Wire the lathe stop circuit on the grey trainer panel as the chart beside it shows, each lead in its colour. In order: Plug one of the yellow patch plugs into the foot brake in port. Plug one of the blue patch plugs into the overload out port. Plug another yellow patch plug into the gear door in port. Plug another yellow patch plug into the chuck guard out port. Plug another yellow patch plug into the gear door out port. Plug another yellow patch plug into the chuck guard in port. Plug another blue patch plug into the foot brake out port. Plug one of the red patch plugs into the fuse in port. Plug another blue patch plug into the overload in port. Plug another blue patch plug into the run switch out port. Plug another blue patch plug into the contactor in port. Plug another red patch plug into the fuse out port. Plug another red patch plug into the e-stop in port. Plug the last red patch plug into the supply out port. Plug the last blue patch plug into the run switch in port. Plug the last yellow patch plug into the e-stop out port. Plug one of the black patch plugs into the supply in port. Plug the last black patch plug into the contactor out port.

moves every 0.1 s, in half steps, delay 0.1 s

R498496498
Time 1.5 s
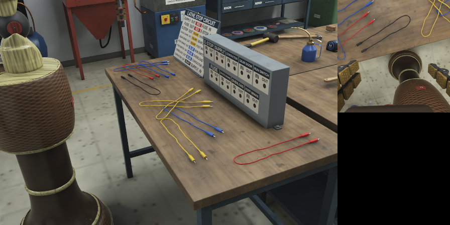C528 R441589650500600500517500401132e362466607

B502498502
B507492506
B514485511
B522478516
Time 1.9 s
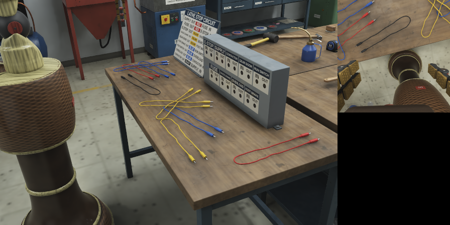C528 R442589650500600499518499402132e363466606

B528472521
B533467526
B537463528
R494496499 B539461530
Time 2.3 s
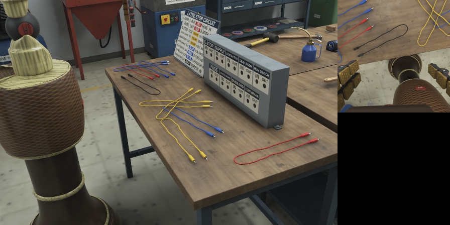C528 R454589646500600500525500403132e376466599

B540461531
B539461530
B537463528
B534466526
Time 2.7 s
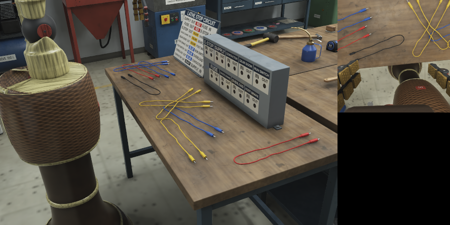C528 R468589644500600499533500406132e395466589

B529471522
B523477517
B516484512
B508491507
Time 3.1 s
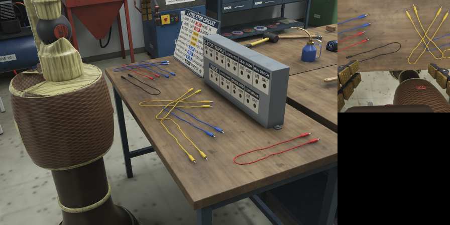C528 R479589643500600500539500408132e409466583

hold
hold
hold
hold
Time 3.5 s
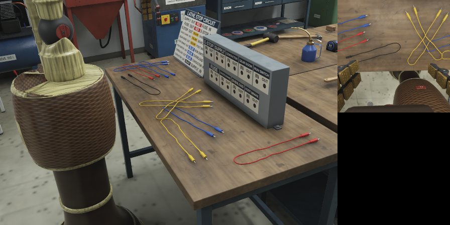C528 R478589643500600500540500408132e412465582

hold
hold
hold
hold
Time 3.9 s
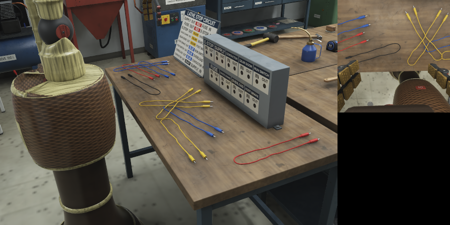C528 R479589643500600499540500408132e412466582

hold
hold
R515518492503496499460
R532540485503492497460
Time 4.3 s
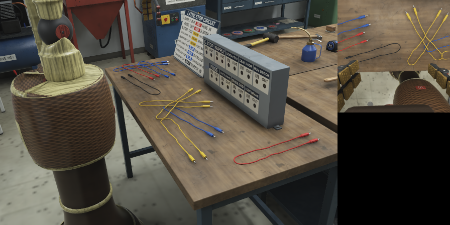C528 R479589643500600500540500408132e412466582

R550566481504490495460
R564582479506486494500
R569592474509484492500
R572592473509484492460
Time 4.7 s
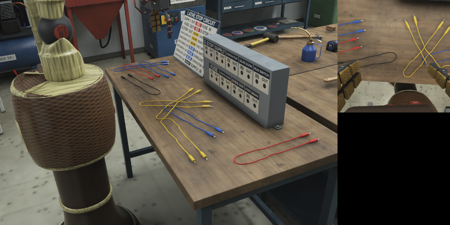C528 R491605639502600503548502413128e422470587

R570592472507484492460
R569592474508484490460
R571592475509484490460
R572594473509484492460
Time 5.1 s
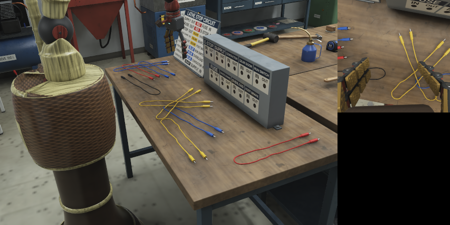C528 R507627634505599509559504419095e438479591

R569592474509484492460
R567586475509484492460
R553570479508488494460
R538548485506492494463
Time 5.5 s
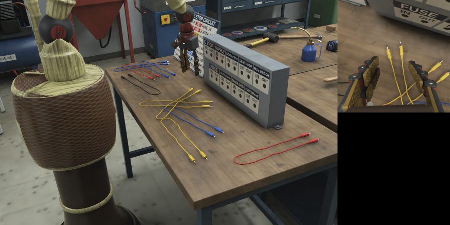C528 R522647629507598516568507427058e456493592

R518522491
R505502497501498496500
hold
R499498497
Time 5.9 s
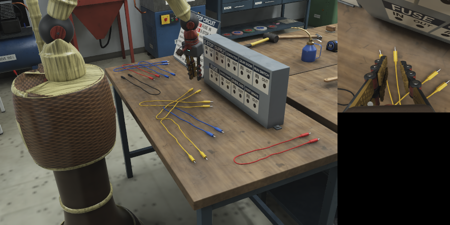C528 R526652628509598518571507429025e461499591

R499502496
R496516492
R490532491
R490552491
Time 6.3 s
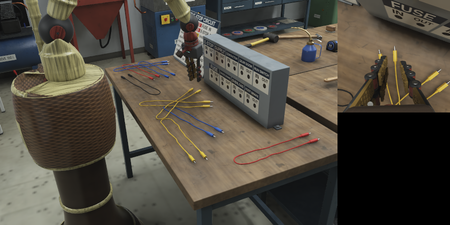C528 R525655627509598518571507430025e462500591

R496562494
R503554503
R511536510
R508516507
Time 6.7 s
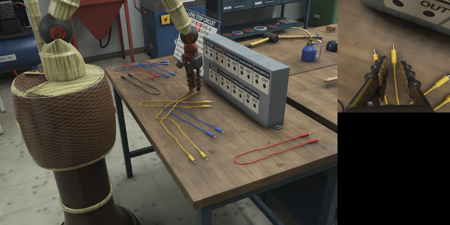C528 R525667627508598518571507429025e467509594

hold
hold
hold
hold
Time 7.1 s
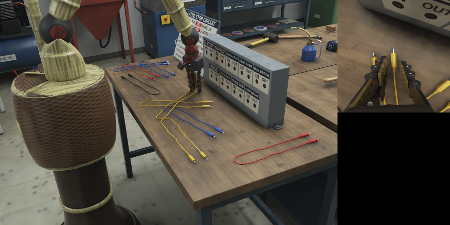C528 R526668628509598518570507429025e468511594

hold
R499494496
hold
hold
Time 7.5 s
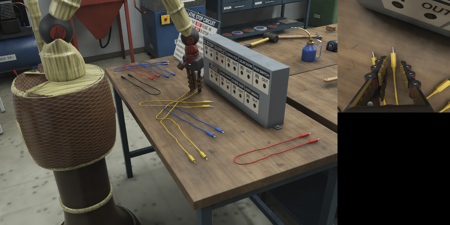C528 R526668628509598518571507429025e468511594

hold
hold
R499500497
R499504497
R499508497
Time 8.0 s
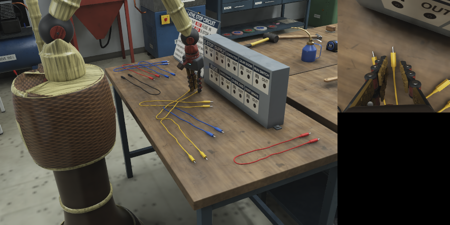C528 R526668628509598518571507429025e468511594

R498508499
R498506499
R499506497
R499508497
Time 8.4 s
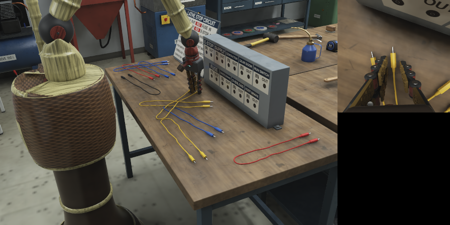C528 R526671628509598518571507429025e469513595

R499496497
hold
hold
hold
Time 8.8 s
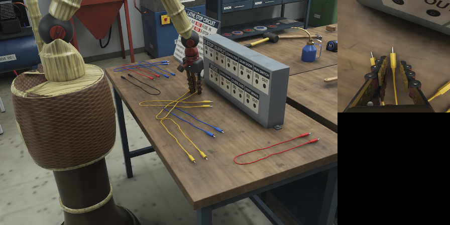C528 R526671628509598518571507429025e469513595

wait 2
R499498497
R499500497
R499502497
hold
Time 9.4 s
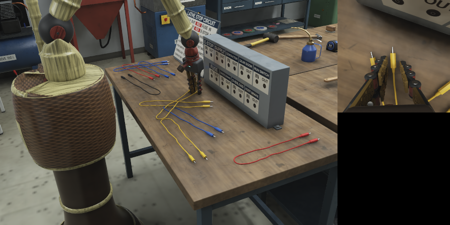C528 R526671628509598518571507429025e469513595

hold
hold
R499502497500500500490
R499502497500500500490
R498502499500500500490
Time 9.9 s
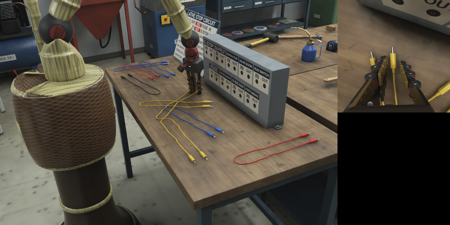C528 R526671628509598518570507429025e469513595

hold
R497502497500500500478
hold
R499502496501500498500
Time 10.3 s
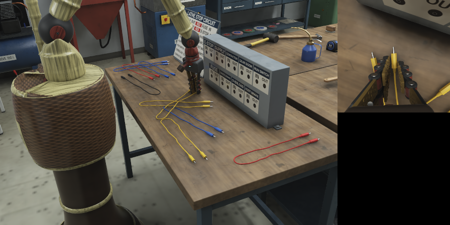C528 R526671628508598518570507429016e470513595

hold
hold
hold
hold
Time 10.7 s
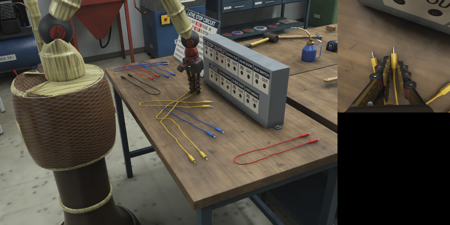C528 R526671629508598519570507429012e470513595

hold
R499500496
hold
hold
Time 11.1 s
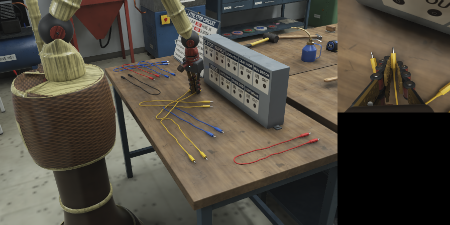C528 R526671628508598518570507429011e470513595

hold
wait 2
R499476496
R500450494
R503420484500502500500
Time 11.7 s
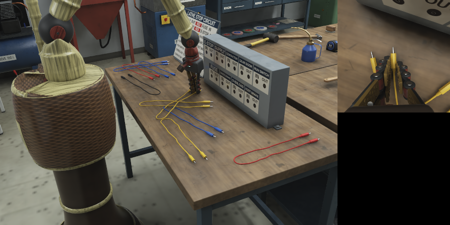C528 R526670628509598518570507429011e469512595

R509410467500506500500
R524430434498510499500
R536466402498514499500
R543490388498518499500
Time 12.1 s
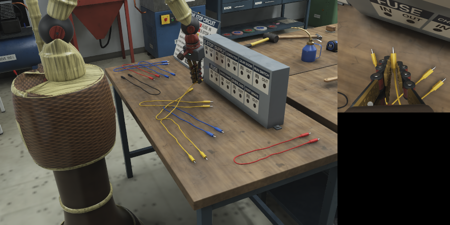C528 R528654621511598517567506426011e463500588

R543494386496518499500
R541494387494518498500
R539492387494518498500
R539494387495518496500
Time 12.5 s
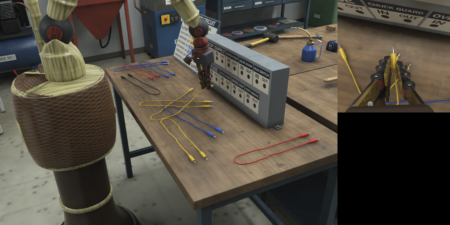C528 R538653597513598515557505418010e466500576

R541494387497520497500
R541494387496520499500
R545496395494518498500
R563506430494514498500
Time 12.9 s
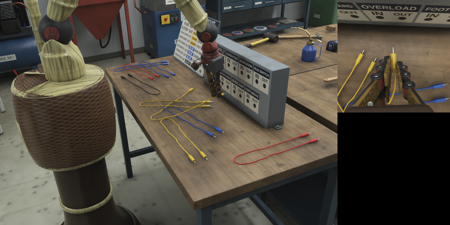C528 R547652572516598511545503411010e469502564

R579516469496510499500
R573520501
R554516515
R525506514
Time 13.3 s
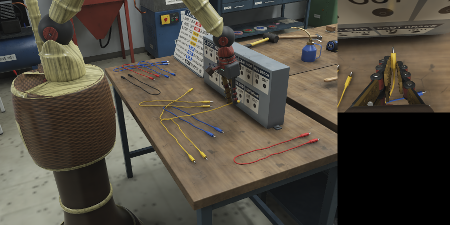C528 R562655562516598508538501408011e478510560

hold
R496494501
hold
hold
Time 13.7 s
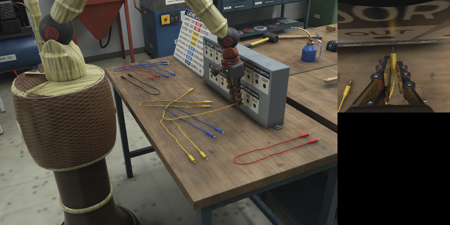C528 R565656564517598507538500408011e479512561

hold
hold
hold
R495494503
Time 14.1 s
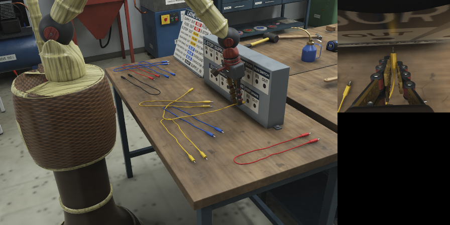C528 R566657564517598507538500408011e480513561

R494494504
hold
hold
hold
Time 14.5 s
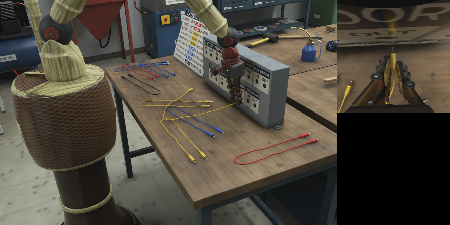C528 R565656565517598507538500408011e479512561

R498498499501500498500
R502498501
R505496504
R509496505
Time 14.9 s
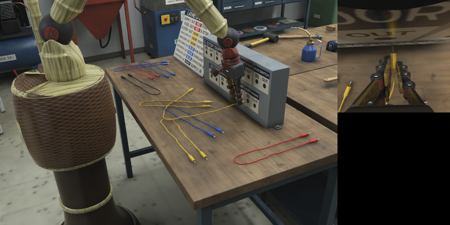C528 R566656565518598508538500408011e480512561

R509496505
R508496507
R508494507
hold
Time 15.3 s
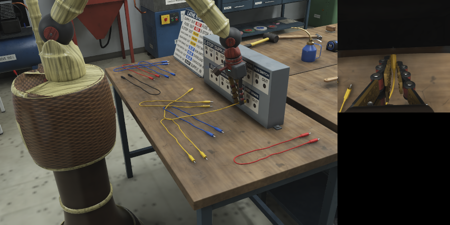C528 R568657565517598507538500408011e481514561

hold
hold
hold
R507494504501500496500
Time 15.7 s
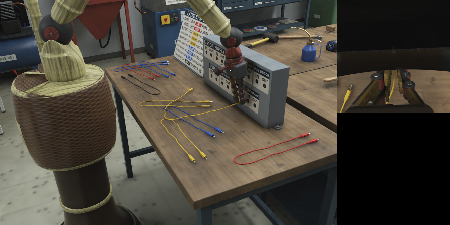C528 R568657566517598507538500408011e481514562

R512492508
R518492510
R523492512
R522492511502500494500
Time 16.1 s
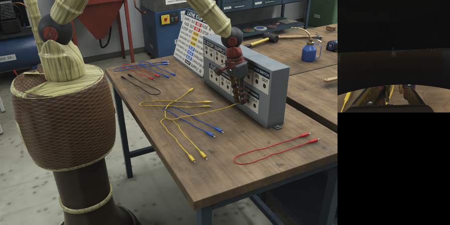C528 R570657566517598507538500407011e482515562

hold
R509494505502498494500
R503494503501498496500
R499494502501500498500
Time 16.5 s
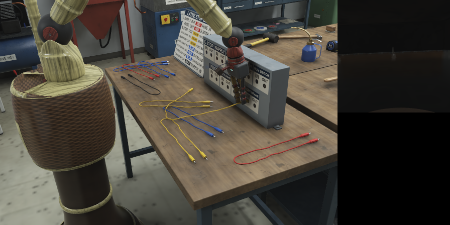C528 R570657566517598508538501408011e482516562

R496494501
hold
hold
hold
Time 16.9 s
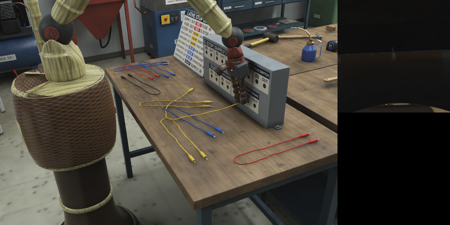C528 R570657566518598508538500408011e482515562

R497496501500500500515
hold
hold
hold
hold
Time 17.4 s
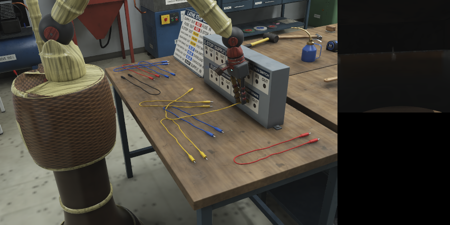C528 R570657566517598508538500407011e482515562

hold
hold
hold
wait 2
R487474496
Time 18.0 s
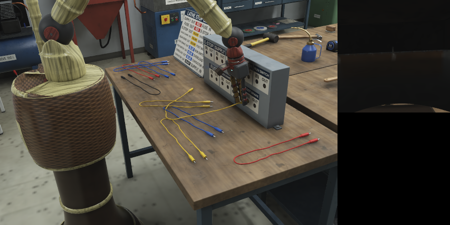C528 R570657566517598508538501407026e482515562

R470454488
R441448475501504498500
R416460462500514500500
R426480455502540501500
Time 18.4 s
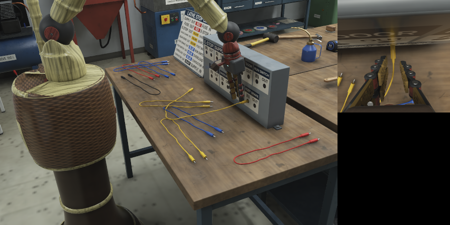C528 R564650563518598508537500407026e476507560

R451498457504562501500
R466510457503572503500
R471510461503574503500
R469506460504574501500
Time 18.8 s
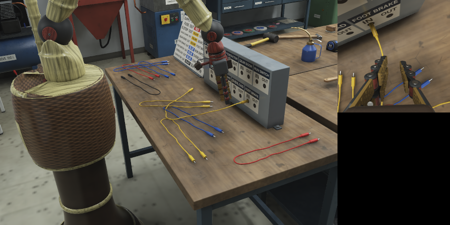C528 R551649553520598502497503400026e469501557

R466504462503574499500
R466506462503574499500
R467508464503570499500
R476504469501556498500
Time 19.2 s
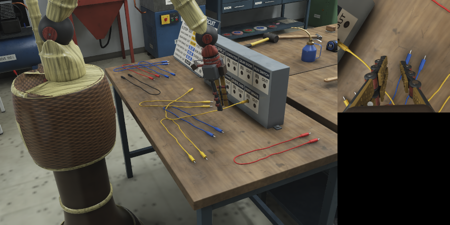C528 R545651545519598494445506417026e467499555

R483502480501540498500
R489500490500522500500
hold
hold
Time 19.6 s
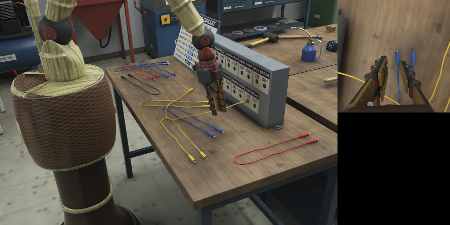C528 R541652540517598489422507438026e466500554

hold
R492514506
R486532510
R484554510500498500500
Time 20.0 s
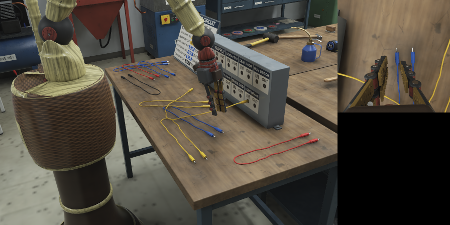C528 R541653540517598489421507439026e467501555

R485562506
R495558496
R504544489
R506528489
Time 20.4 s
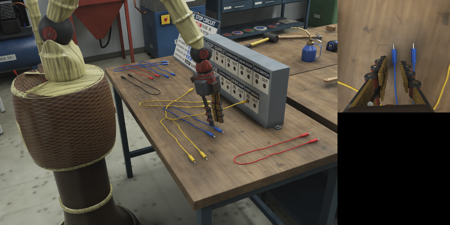C528 R539667541517598489422506438026e472509554

R501518496
hold
hold
hold
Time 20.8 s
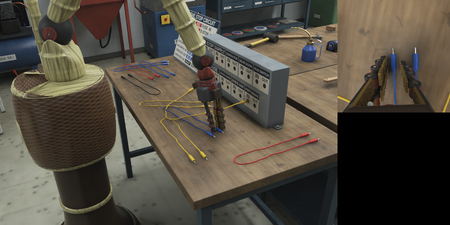C528 R540671540517598489422507438026e474513553

R497502501501500498474
R497504501
hold
R497504501500500500500
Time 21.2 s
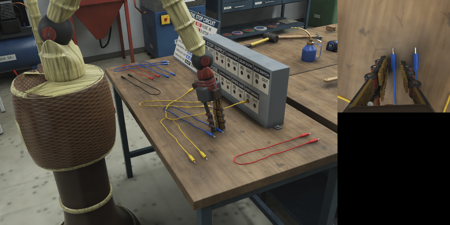C528 R540671540518598489422507438026e474513553

hold
hold
hold
hold
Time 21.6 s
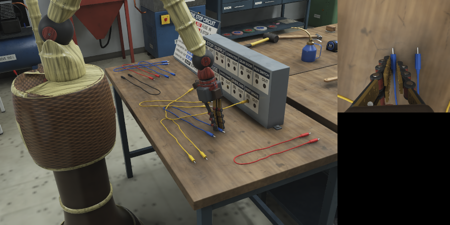C528 R541671540518598490422508438011e475513553

hold
hold
R492478499
R493452502497498501500
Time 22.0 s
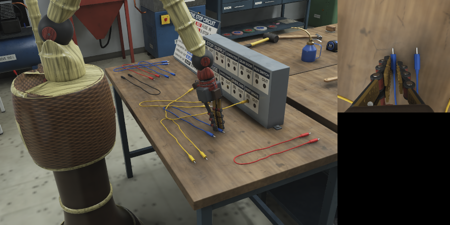C528 R540671540518598490422508438011e475513553

R499418508498490499500
R498404518499480502500
R502428539499458504500
R507466557497438503500
